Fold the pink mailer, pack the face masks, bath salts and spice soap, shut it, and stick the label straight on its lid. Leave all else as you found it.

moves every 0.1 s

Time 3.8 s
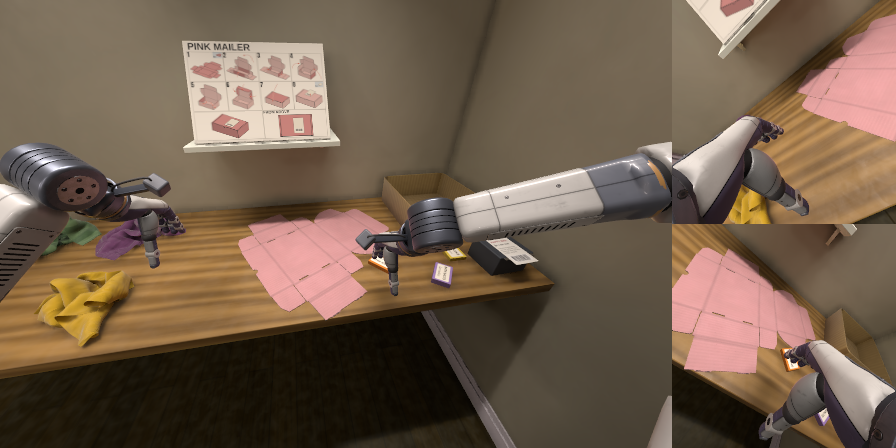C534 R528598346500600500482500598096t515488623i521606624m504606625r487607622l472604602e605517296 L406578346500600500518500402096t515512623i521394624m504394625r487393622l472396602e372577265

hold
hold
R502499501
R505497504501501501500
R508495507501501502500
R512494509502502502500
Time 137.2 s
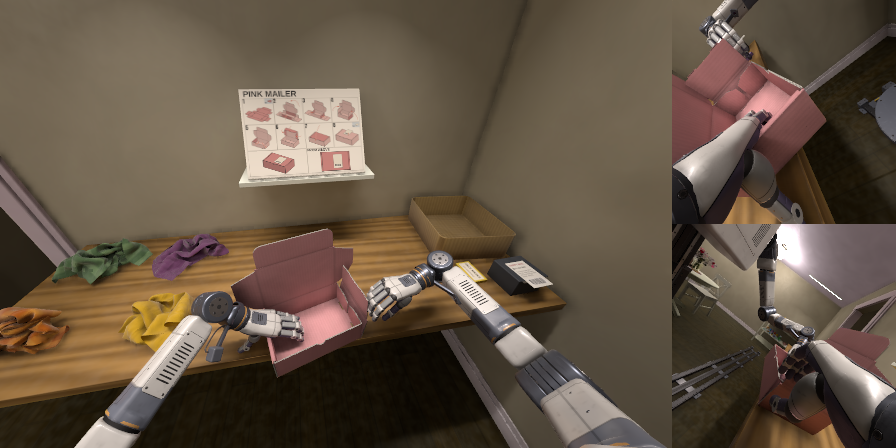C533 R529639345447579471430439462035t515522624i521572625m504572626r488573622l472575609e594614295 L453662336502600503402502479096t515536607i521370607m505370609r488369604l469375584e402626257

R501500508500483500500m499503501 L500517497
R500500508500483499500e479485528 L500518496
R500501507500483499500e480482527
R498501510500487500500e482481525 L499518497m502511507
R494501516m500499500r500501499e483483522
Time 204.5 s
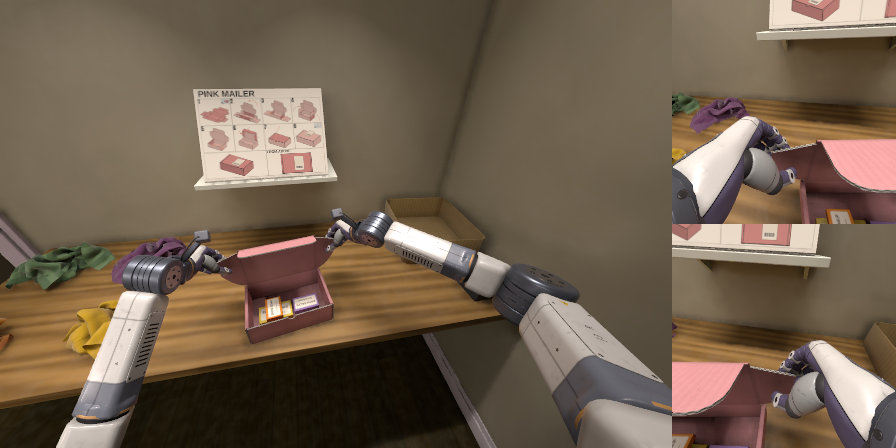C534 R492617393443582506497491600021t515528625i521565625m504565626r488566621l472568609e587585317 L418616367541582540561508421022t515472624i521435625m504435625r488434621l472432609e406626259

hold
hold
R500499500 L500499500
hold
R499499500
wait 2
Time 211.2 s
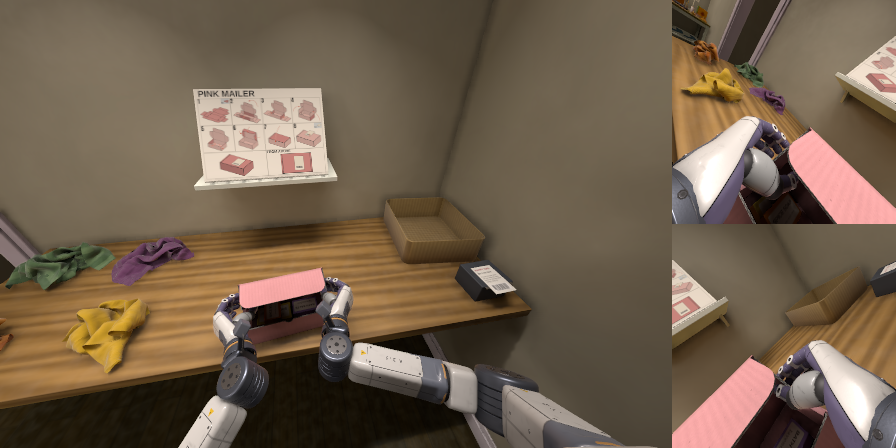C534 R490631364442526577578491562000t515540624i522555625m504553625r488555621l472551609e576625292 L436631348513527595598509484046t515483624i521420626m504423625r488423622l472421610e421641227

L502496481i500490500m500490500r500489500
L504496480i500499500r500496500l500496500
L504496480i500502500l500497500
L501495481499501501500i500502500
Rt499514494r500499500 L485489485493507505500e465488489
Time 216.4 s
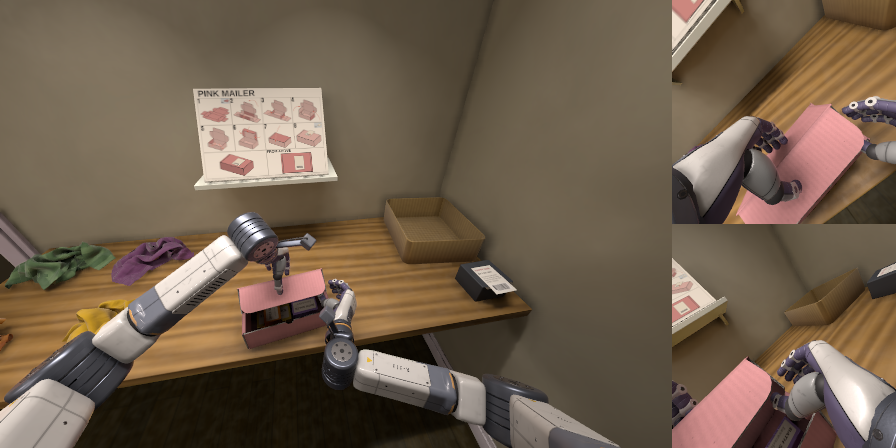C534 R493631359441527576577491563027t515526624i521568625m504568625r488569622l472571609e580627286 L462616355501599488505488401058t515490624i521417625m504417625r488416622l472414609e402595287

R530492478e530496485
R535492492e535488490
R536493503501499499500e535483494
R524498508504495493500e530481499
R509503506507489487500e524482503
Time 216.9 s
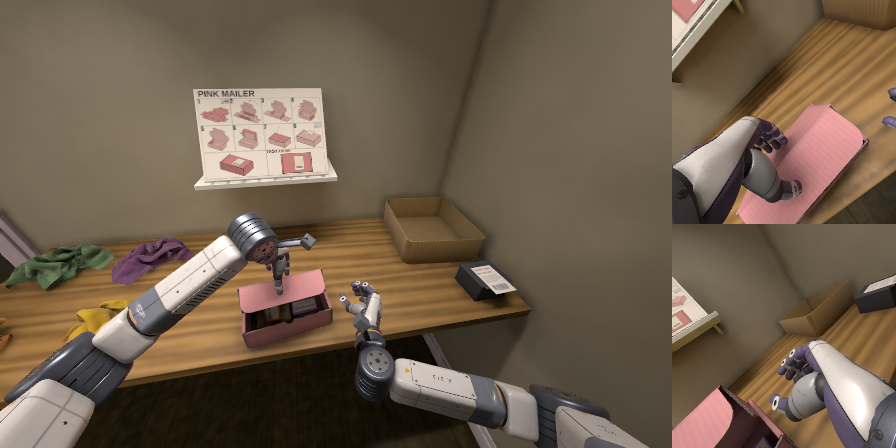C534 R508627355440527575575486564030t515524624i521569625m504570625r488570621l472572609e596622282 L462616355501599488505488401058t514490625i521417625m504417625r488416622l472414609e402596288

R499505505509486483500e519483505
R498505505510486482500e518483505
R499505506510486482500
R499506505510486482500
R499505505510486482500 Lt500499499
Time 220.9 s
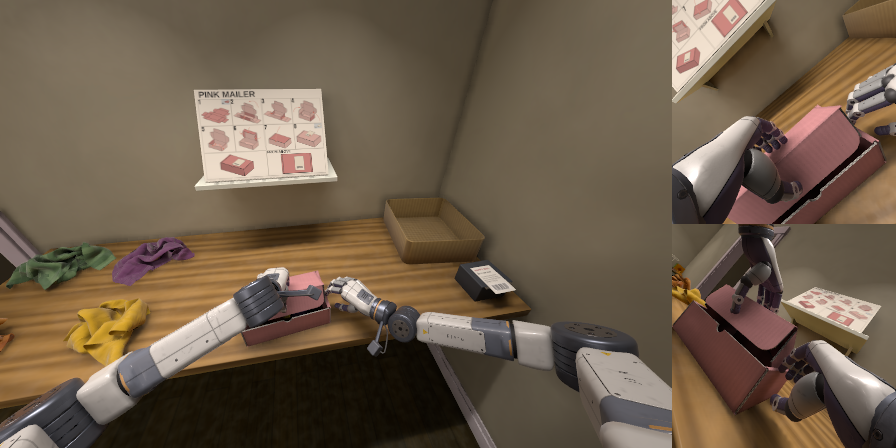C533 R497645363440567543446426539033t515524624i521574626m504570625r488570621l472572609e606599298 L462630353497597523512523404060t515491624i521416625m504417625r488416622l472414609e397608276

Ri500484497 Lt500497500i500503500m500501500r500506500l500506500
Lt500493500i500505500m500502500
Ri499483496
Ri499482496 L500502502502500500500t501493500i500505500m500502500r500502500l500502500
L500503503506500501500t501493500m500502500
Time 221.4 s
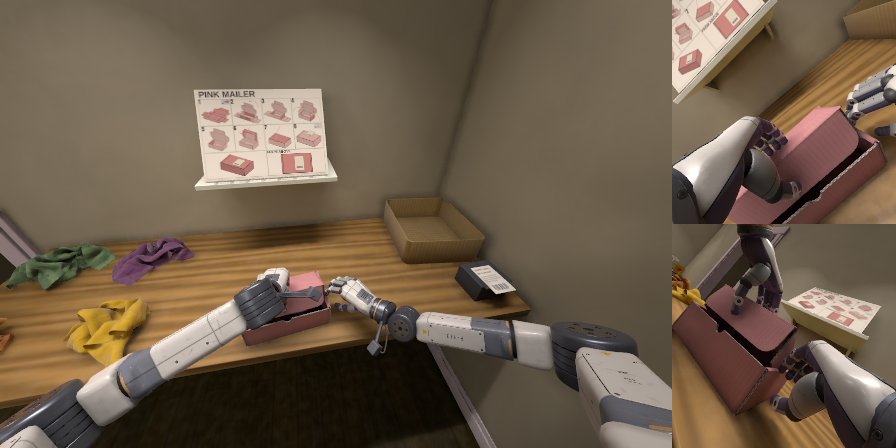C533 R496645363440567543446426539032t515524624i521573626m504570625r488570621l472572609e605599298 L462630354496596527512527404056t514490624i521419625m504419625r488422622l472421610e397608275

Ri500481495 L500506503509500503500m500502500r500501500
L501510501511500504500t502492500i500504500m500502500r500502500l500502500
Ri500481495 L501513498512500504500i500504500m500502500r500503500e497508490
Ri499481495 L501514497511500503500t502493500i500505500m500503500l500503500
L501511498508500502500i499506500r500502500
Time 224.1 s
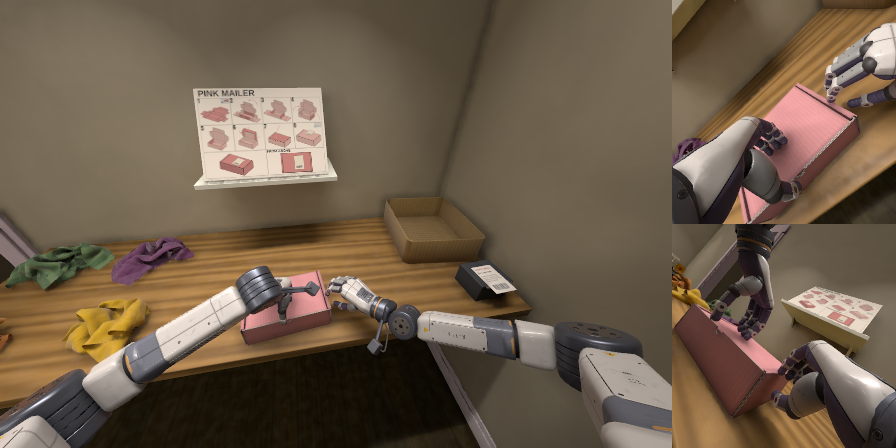C534 R497643362440568543445427540023t516530623i521568625m504569625r488565621l472567609e606599297 L463637348500600497507497400059t514491624i521417626m504417625r488422622l472420610e398605278

R504488500 L496480502499503500500i500500499r500494500
R509488500t500504499i500497499m500497499r500501500l500501500 L490470504498509501500t500499500i500499500l500495500
R513489499t500505499i500497500m500497500 L482469509496515502500i500499500
R516490500t499499500i500501500m501500500 L475479512494521502500t501499500
R516491500t500507499i500497500m500498500 L472490514493524502500
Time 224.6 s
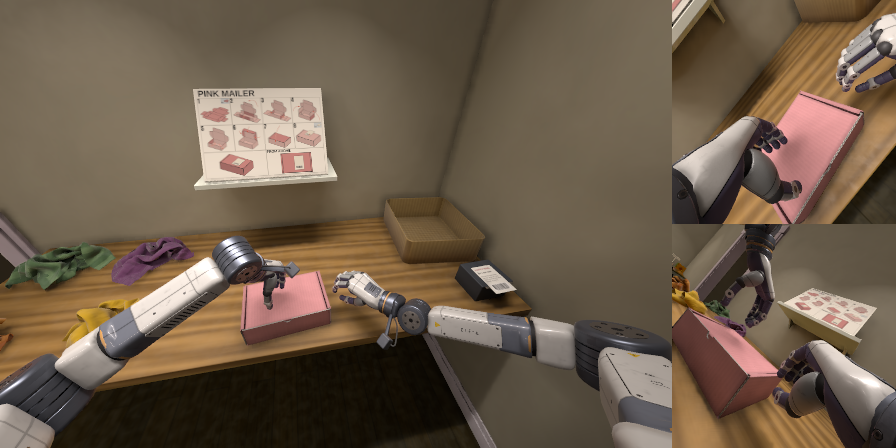C534 R502638362441568543444427540017t516533623i521565624m504567625r488566621l472568609e611595295 L455626352496599491483490402059t515490624i521416625m504416625r488416622l472414610e393597280

R515492500t500498501i500501500m500500501 L470493514494525502500
R515491499t500505499i500497500m500498500 L471492514494525502500
R515491499t499492502i500502501 L471493514493525502500
R515491499m500499500 L471493514493526503500
R515492499 L472493513493526503500
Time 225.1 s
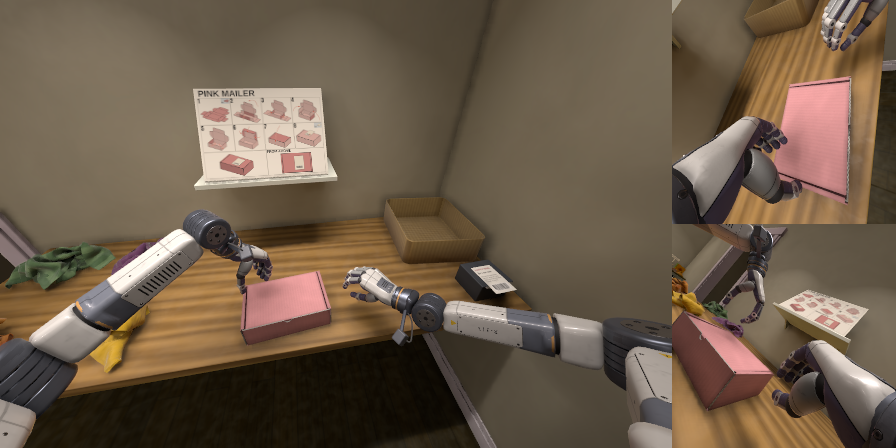C534 R510633362441568543444427540020t515530624i521565625m504565625r488566621l472568609e616589292 L440622359486597482443478421059t515490624i521416625m504416625r488416622l472414610e389589281

R512493499 L478494511495521502500
R506496500 L489497505
R501499500 L497500501
hold
hold
hold
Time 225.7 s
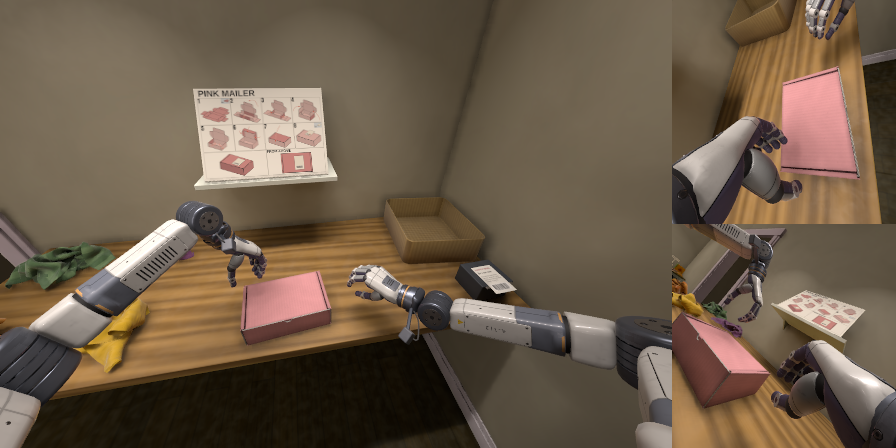C534 R512632362441568543444427540021t515528624i521565625m504565625r488566621l472568609e619586291 L435620361483597481433475430059t515490624i521416625m504416625r488416622l472414610e390586284

hold
R501501502500501500500
R502501504500502500500
R503501507500502500500
R504500509499503500500
R506501511499504499500e499510495
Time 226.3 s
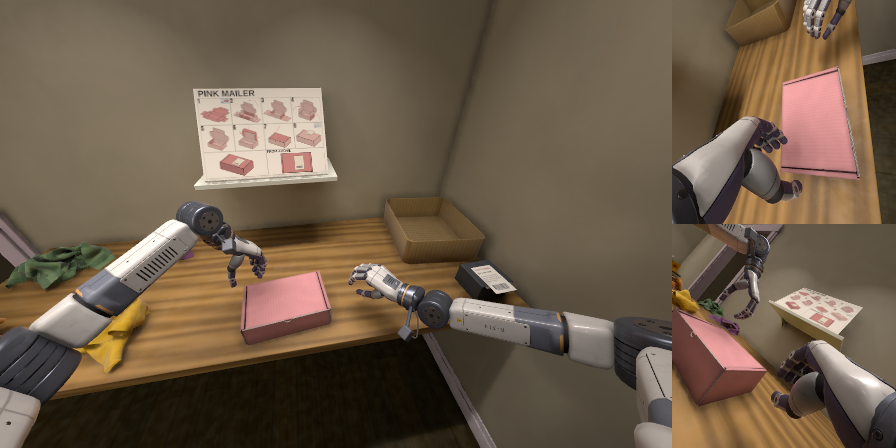C534 R514632364442569544446427542021t515528624i521565625m504565625r488566621l472568609e618587291 L435621361483597482433475430059t515490624i521416625m504416625r488416622l472414610e390586284

R508502511499505499500e499514492
R510503513498506499500e499515491
R513503514498506500500e499514491
R515504514497506500500e499515490
R519505514497507500500e499516488
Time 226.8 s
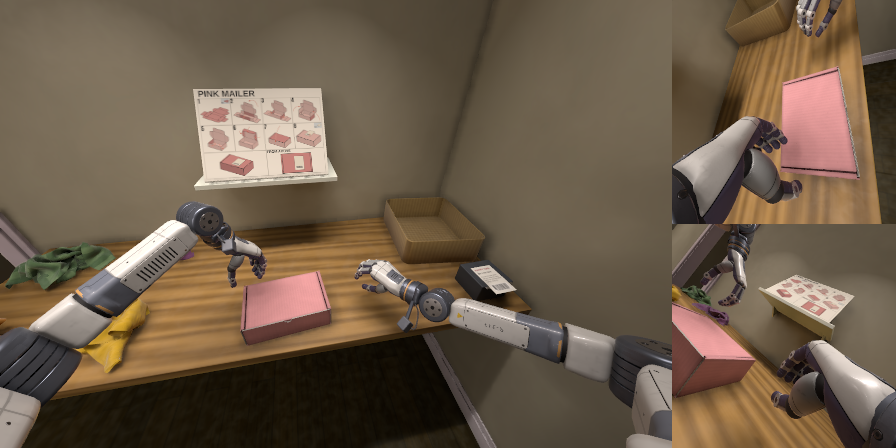C534 R519634371447571547449430550021t515528624i521565625m504565625r488566621l472568609e618594287 L435621361483597482433475430059t515490624i521416625m504416625r488416622l472414610e390586284

R522505514496507500500e500517485
R526505513496507501500
R530505511496506502500
R534506510497506502500
R538507507497506502500e501516477
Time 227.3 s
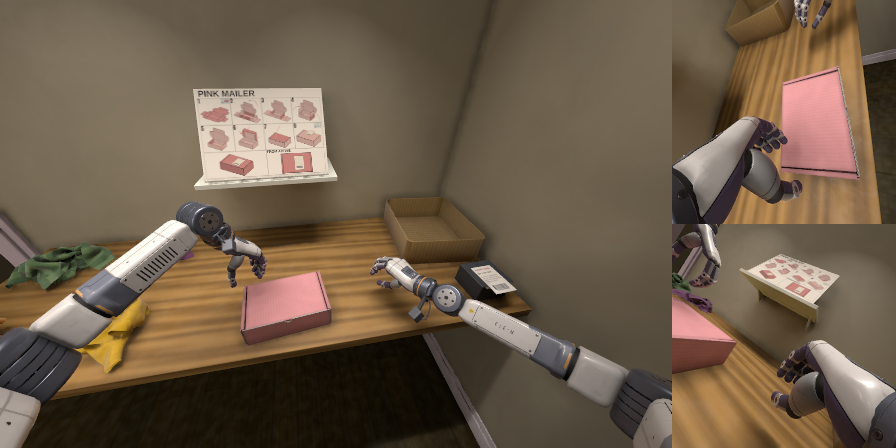C534 R533636377451573547457433560021t515528624i521565625m504565625r488566621l472568609e617604277 L435621361483597481433475430059t515490624i521416625m504416625r488416622l472414610e390586283

R543505506497507503500
R547503504498507503500
R550504500499507503500e502512473
R553502498501507503500e503510472
R556500495502507504500e503508471
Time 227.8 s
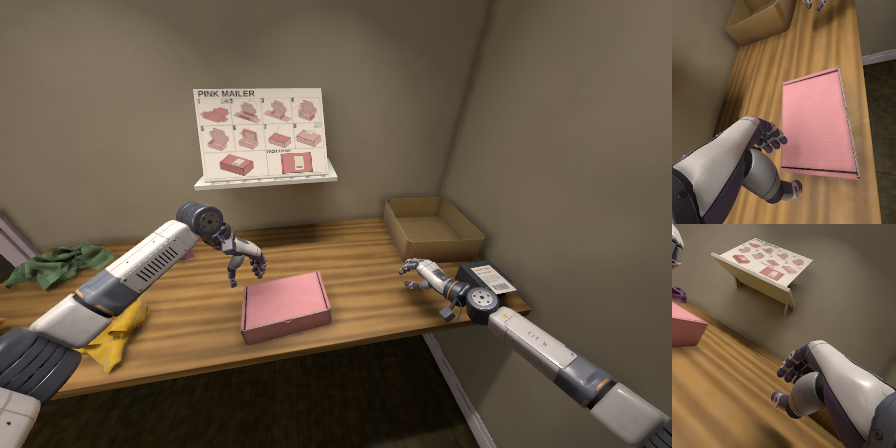C534 R561638378453571552469432566021t515528624i521565625m504565625r488566621l472568609e620610261 L435621361483597481433475430059t515490624i521416625m504416625r488416622l472414610e390586284

R559497492503507504500e503506470
R561495489504507503500e503504470
R562493487505508501500e503502471
R563491485507508501500e503501471
R562488482508508500500e503499472
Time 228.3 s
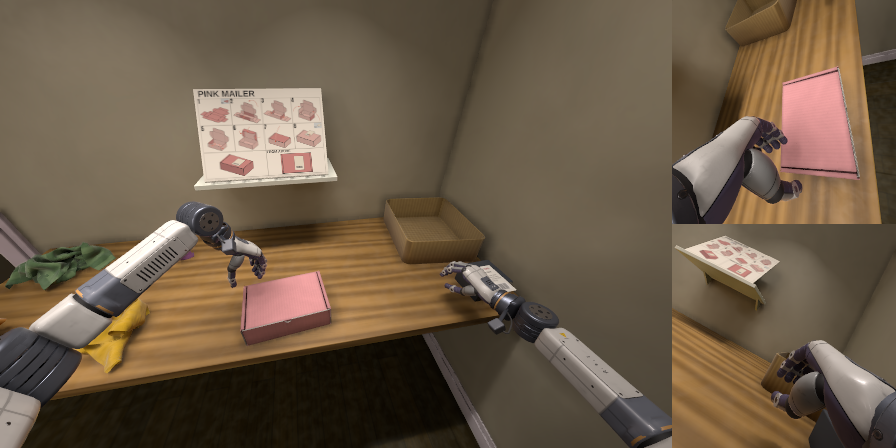C534 R589635373457565562480426564021t515528624i521565625m504565625r488566621l472568609e621611249 L435621361483597482433475430059t515490624i521416625m504416625r488416622l472414610e390586284

R560487480508508500500e503498473
R556485480507508499500e503496475
R553484479507508498500e502496477
R547484480508508497500e502495479
R542485481507507497500e501495482
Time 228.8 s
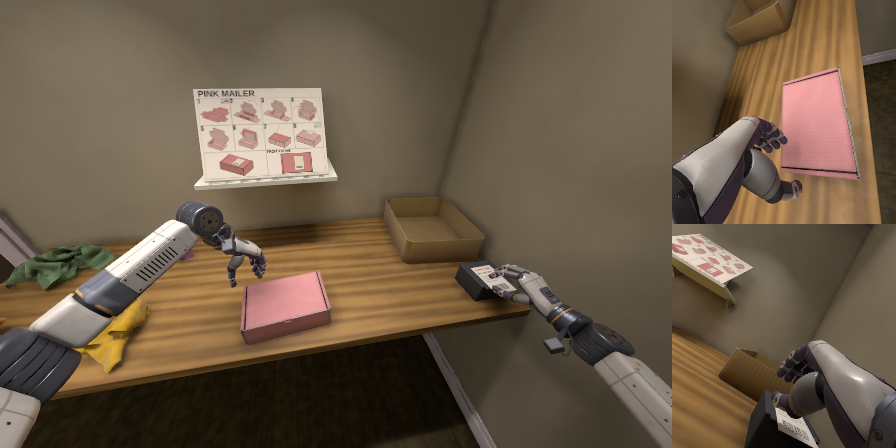C534 R618627363469557576486418555021t515528624i521565625m504565625r488566621l472568609e622609236 L435621361483597482433475430059t515490624i521416625m504416625r488416622l472414610e390586284

R537485482506506497500e501495485
R531486484505505498500e501496487
R524489487505504498500e501497490
R517492491503503498500e501498493
R510495495502502499500e500498496
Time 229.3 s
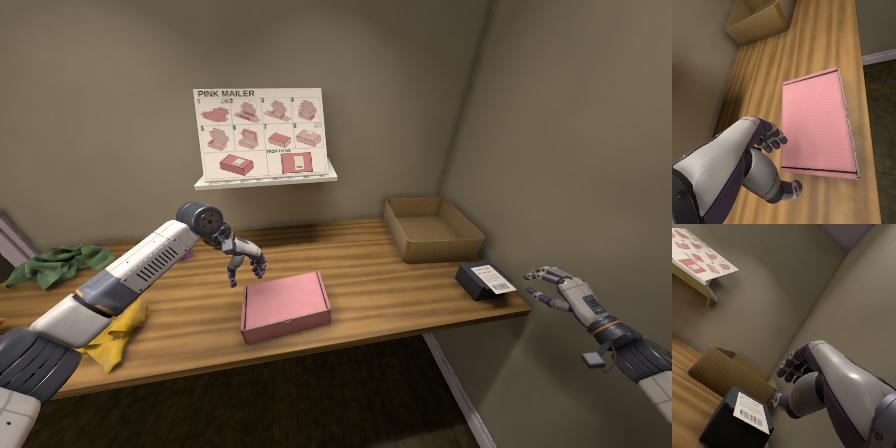C534 R634620356478551583487414549021t515528624i521565625m504565625r488566621l472568609e623607230 L435621361483597482433475430059t515490624i521416625m504416625r488416622l472414610e390586284

R504498498
hold
hold
hold
R499519503506501501500 Lt500490500i500509500m500509500r500509500l500508500
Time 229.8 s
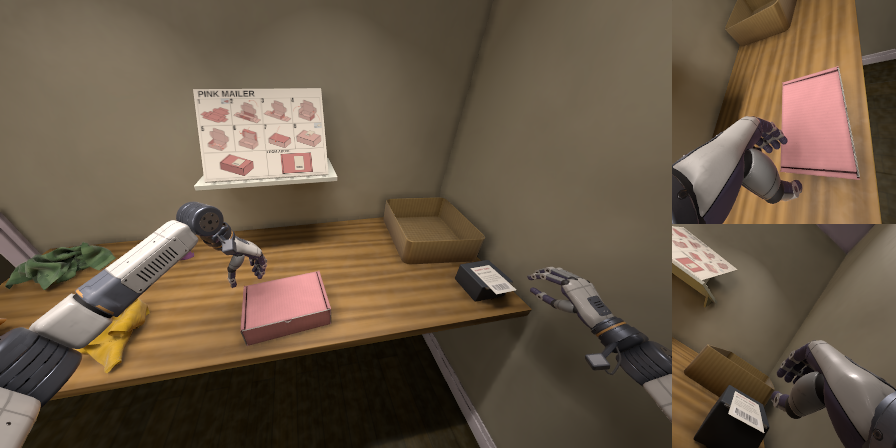C534 R635620356478549584487413548021t515528624i521565625m504565625r488566621l472568609e623607230 L435621361483597482433475430058t515490624i521417625m504417625r488416622l472415610e390586284

R499537506512502503500 Lt500488500i500512500m500512500r500512500l500511500
R497549509515502504500 Lt500488500i500512500m500512500r500512500l500510499
R496547511515501504500 Lt500497500i500502500m500501500r500505500l500505499
R494538519512501503500 Lt501487497i500506498m500503499r500503500l500503500
R493526526509501502500 Lt500499500i500503500m500501500l500502500
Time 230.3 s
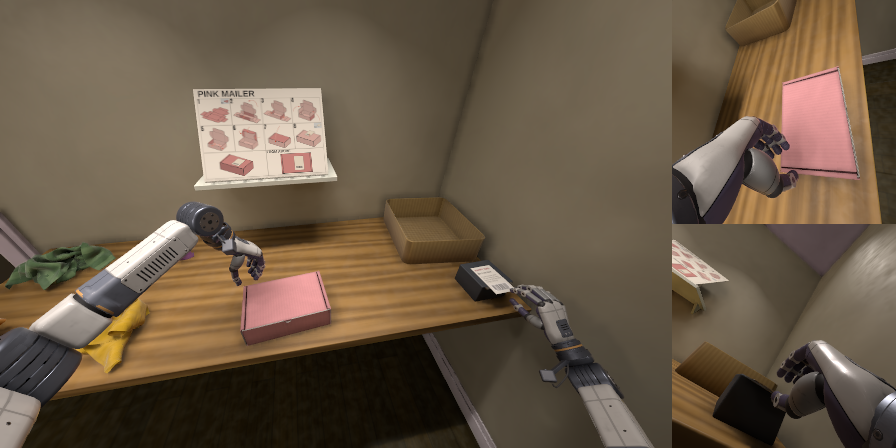C534 R633641363478526594494404526021t515528624i521565625m504565625r488566621l472568609e608625246 L435621361482597482433475430029t516473623i521430625m504428625r488429622l472427609e390586284

R494512523 Lt501489497i500508498m500505499
R496505515 Lt499504501i500499501m500502501
R498500509 Lt500494499i500501500m500501500
R499500507 Lt499506501i500497501
R500499505 Lt500504501
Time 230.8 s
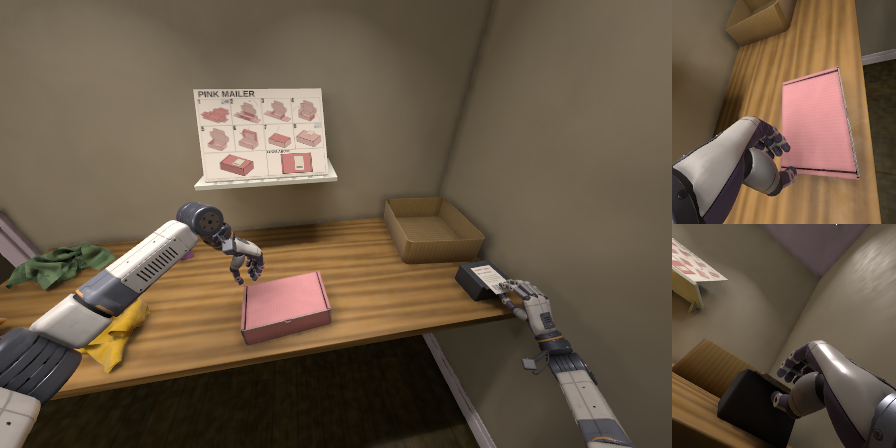C534 R631643370478524595495403524021t515528624i521565625m504565625r488566621l472568609e605626257 L435621361483597482433475430026t515472623i521432625m504431625r488430622l472428609e390586284

hold
hold
hold
hold
hold
Rt500506500i500495500m500495500r500496500l500495500
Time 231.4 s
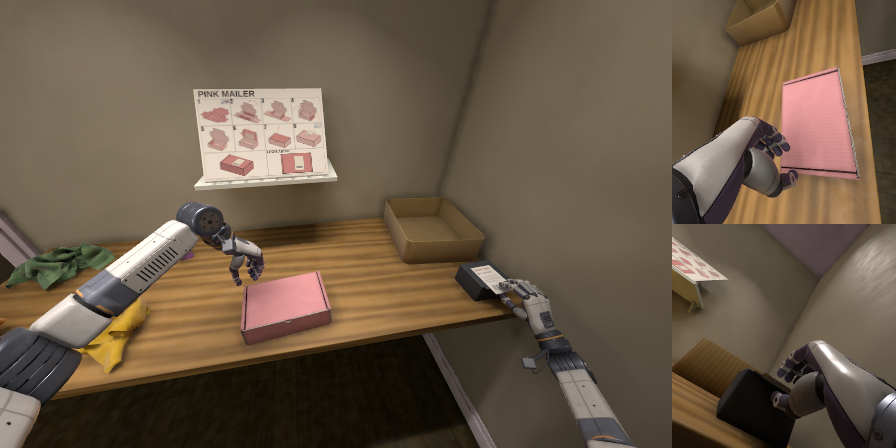C534 R631643370479524595495403524021t515528624i521565625m504565625r488566621l472568609e605626257 L435621361483597482433475430030t515476624i521431625m504431625r488430622l472428609e390586284

hold
Rt500506500i500495500m500495500r500496500l501494500
Rt500505500i500495500m500495500r500496500l501494500
Rt500505500i500495500m500495500r500496500l500494500
Rt500505500i500495500m500495500r500496500l500495500
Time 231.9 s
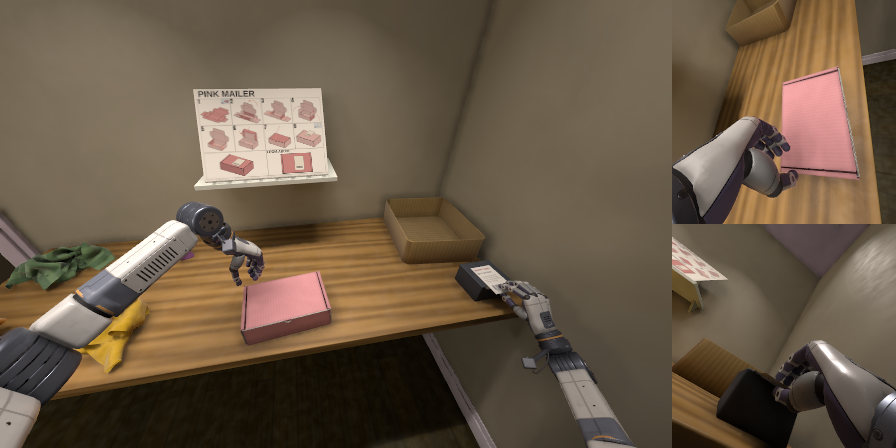C534 R631643370479525595495403524005t515537625i521557626m504557625r488559621l473559609e605626257 L435621361483597482433475430030t515476624i521431625m504431625r488430622l472428609e390586284

Rt500505500i500494500m500495500r500495500l500495500
Rt500505500i500494500m500495500r500495500l500496500
Rt501504498i500498499m500499499r500493500l500496500
Rt501510496i500496497m500498498
Rt502516493i499493495m501497497
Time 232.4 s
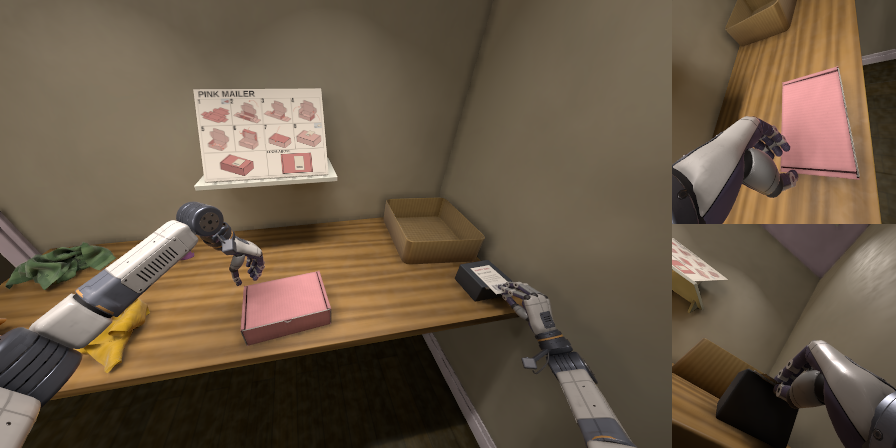C534 R631642370479524595495403524000t515540624i521553626m504554625r487552622l472552609e605626257 L435621361483597482433475430030t515476624i521431625m504431625r488430622l472428609e390586284

Ri499493495
Rt502516493i499491496m500495498r500497499l500498500
Rt502516494r501496498
R500501500e505497499
Re511492497
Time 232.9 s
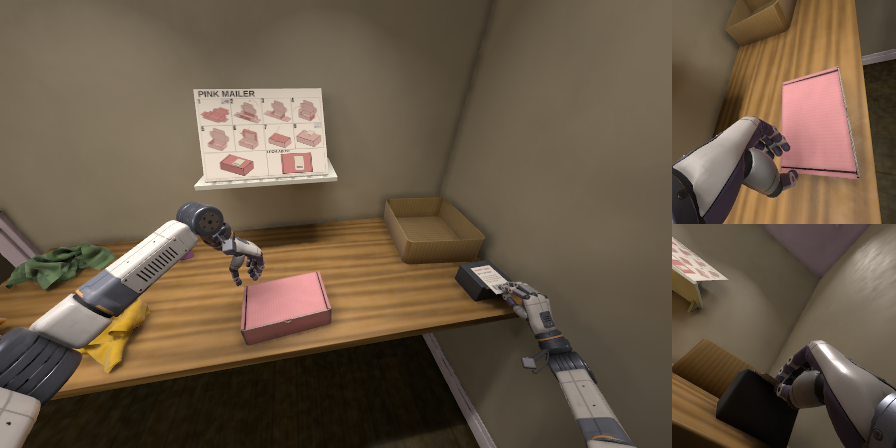C534 R631642370479524595495403524000t515542624i521553625m503553625r488552622l472550609e605626257 L435621361483597482433475430030t515476624i521431625m504431625r488430622l472428609e390586284

R500501500500500500500e515489497
Re515488497
Re515487499
Re514487500
Re514486501
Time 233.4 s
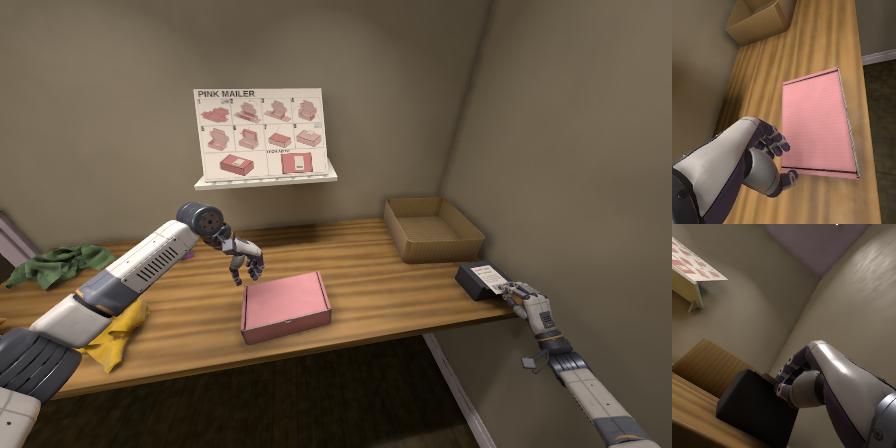C534 R631643370479524595494403523000t515542624i521553625m503553625r488552622l472550609e613619256 L435621361483597482433475430030t515476624i521431625m504431625r488430622l472428609e390586284

Re513486502
Re513486503
Re512486504
Re512485505
Re511485506
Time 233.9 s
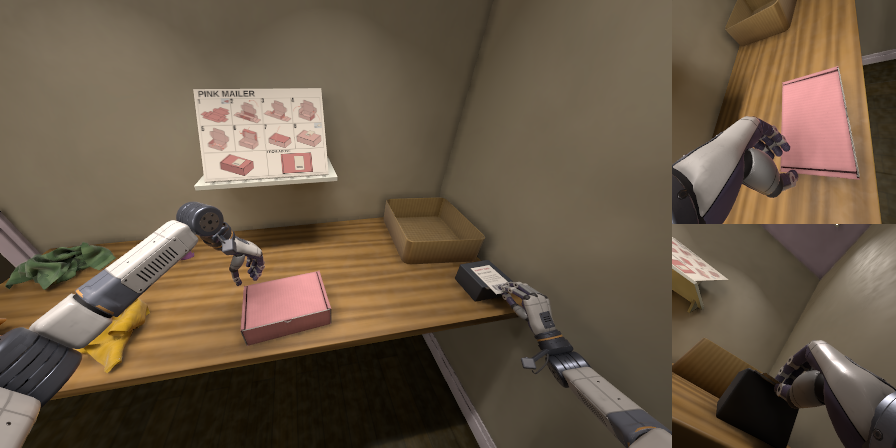C534 R631643370479524595494403523000t515542624i521553625m503553625r488552622l472550609e619612258 L435621361483597482433475430030t515476624i521431625m504431625r488430622l472428609e390586284

Re510486507
Re509486508
Re508486508
Re507487509
Re506487510
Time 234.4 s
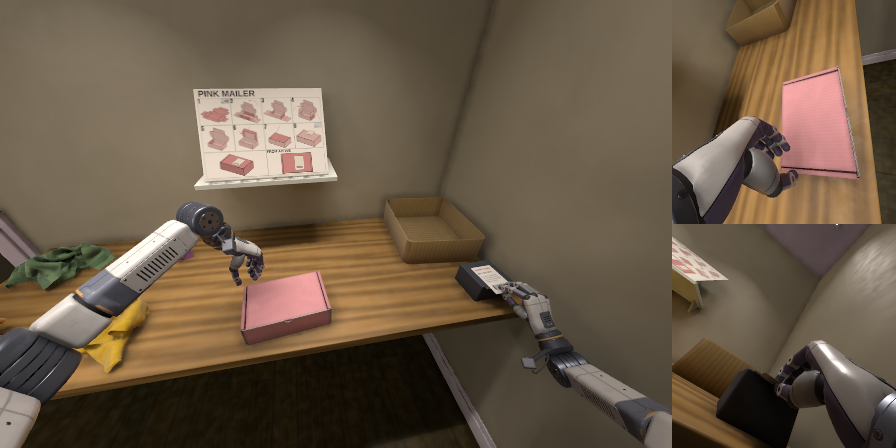C534 R631642370479524595494403523000t515542624i521553625m503553625r488552622l472550609e624605262 L435621361483597482433475430030t515476624i521431625m504431625r488430622l472428609e390586284

Re505487510
R500499500t501515494i500492497r500496498e505487509
R500491500e508485503
R500482500
R500476500
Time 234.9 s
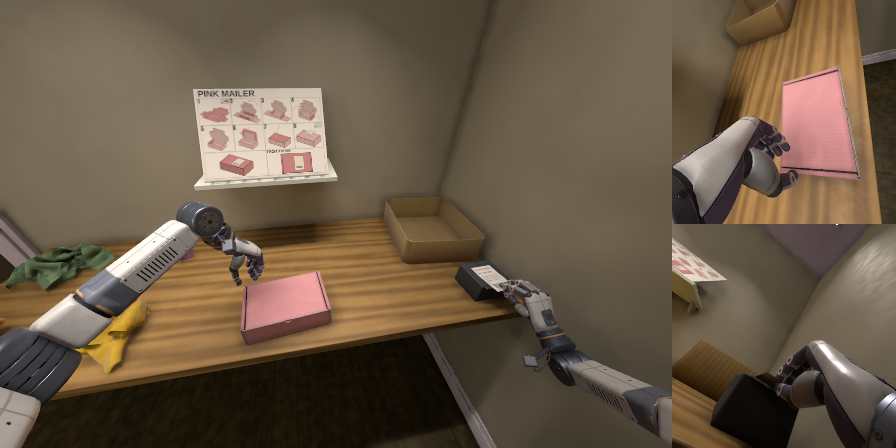C534 R631639370479524595495403524000t515542624i521553625m503553625r487550621l472550609e627597264 L435621361483597481433475430030t515476624i521431625m504431625r488430622l472428609e390586283

R499473499r501500500l501499500
R494464499
R484459499
R467469497500499500500
R451486495
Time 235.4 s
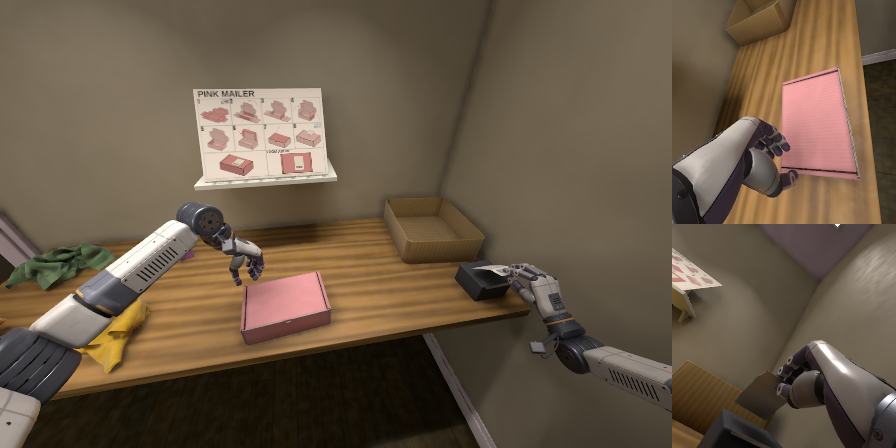C534 R624623369479524595495403524000t515542624i521553625m503553625r488550621l473549609e634581260 L435621361483597481433475430030t515476624i521431625m504431625r488430622l472428609e390586284

R443497495
R442500495501499500500
R443501495
R444501494500498500500e497510502
R443501494
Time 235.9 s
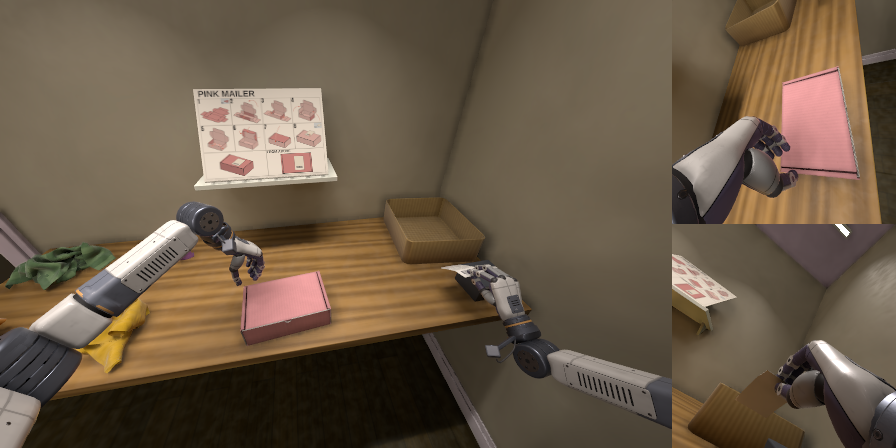C534 R595622366478524594494403524000t515542624i521553625m503553625r488550621l473549609e634582260 L435621361483597481433475430030t515476624i521431625m504431625r488430622l472428609e390586284

R442501495
R442501495500499500500
R443501495
R443501494
R443501494500499500500
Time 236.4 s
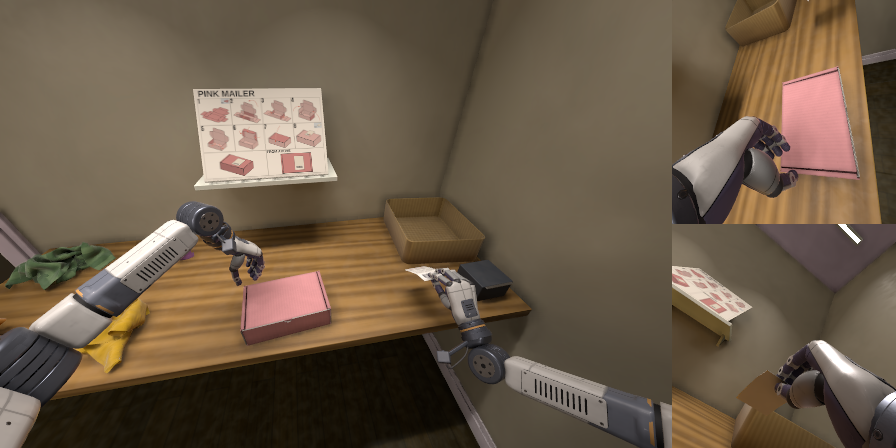C534 R566622363477524594494403524000t515542624i521553625m503553625r488550621l473549609e628596260 L435621361483597481433475430030t515476624i521431625m504431625r488430622l472428609e390586284

R443501494500498500500
R443502495e476535507
R442501495e472535509
R442501495500499500500
R442501494
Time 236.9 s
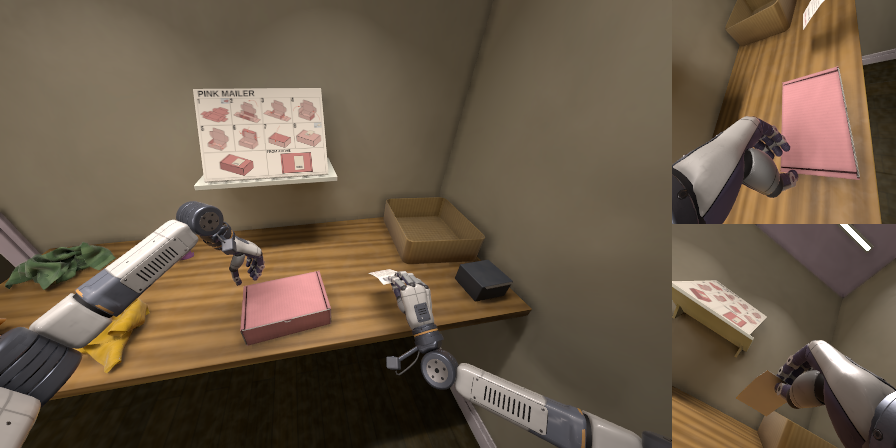C534 R536623360475524594494403524000t515542624i521553625m503553625r488550621l473549609e615615263 L435621361483597481433475430030t515476624i521431625m504431625r488430622l472428609e390586284

R443501494500499500500
R443501494
R443501495500499500500e459527510
R443501495e458523510
R442501494500498500500e455521509
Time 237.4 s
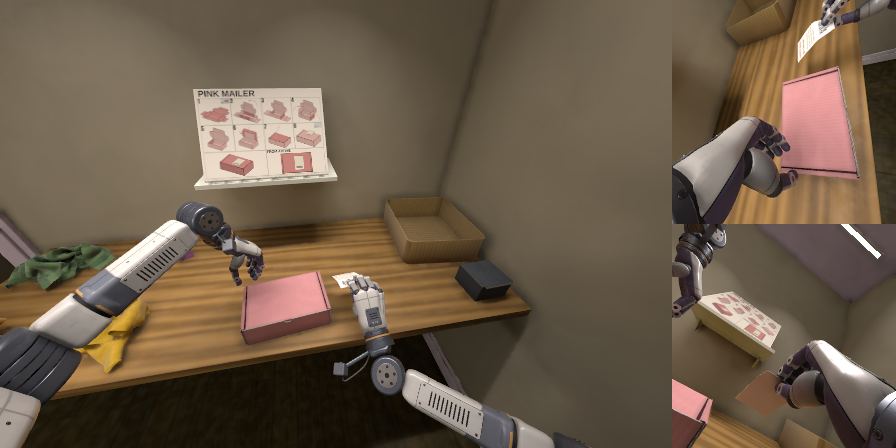C534 R504623357474524594494403523000t515542624i521553625m503553625r488550621l473549609e589633267 L435621361483597481433475430030t515476624i521431625m504431625r488430622l472428609e390586283

R444501494e454519507
R444502494e453516507
R443501495e451513508
R443502495500499500500
R449509495e457505510
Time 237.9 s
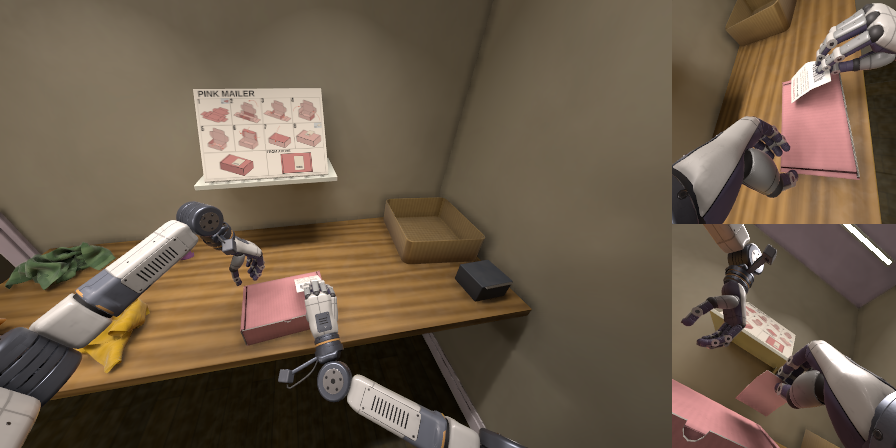C534 R477624354473524593493403523000t515542624i521553625m503553625r488550621l473549609e569639270 L435621361483597481433475430030t515476624i521431625m504431625r488430622l472428609e390586284

R457516495500499500500e465501510
R475519496
R492518497
R501518497
R502516497
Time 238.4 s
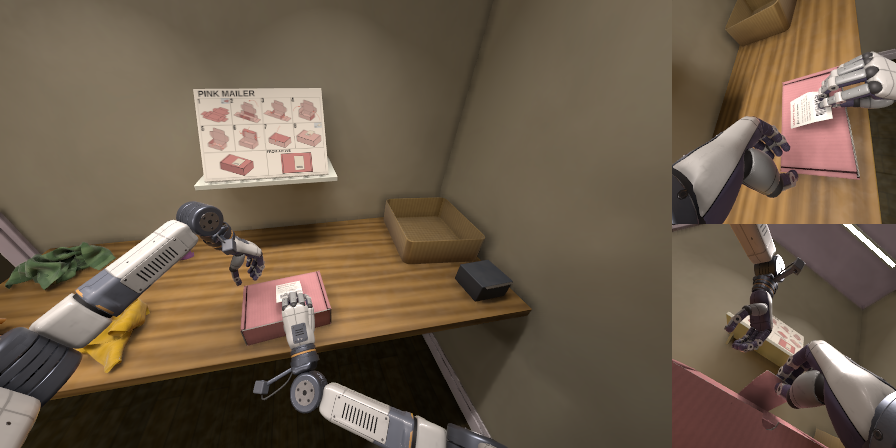C534 R466633352472524593493403523000t515542624i521553625m503553625r488550621l473549609e559639272 L435621361483597482433475430030t515476624i521431625m504431625r488430622l472428609e390586284

R501510498
hold
hold
hold
R500500502500501500500 L516506506
